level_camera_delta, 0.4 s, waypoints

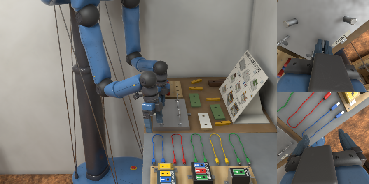R 46 825 1343, 10 99 -10, -49 -4 -87, 94. L 97 918 1718, 1 100 0, -88 0 -47, 11. Base. Camera 964, -1 44 90, 100 3 0

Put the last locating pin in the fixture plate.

R501500499500500500500 L500502501501500500513 B500500500
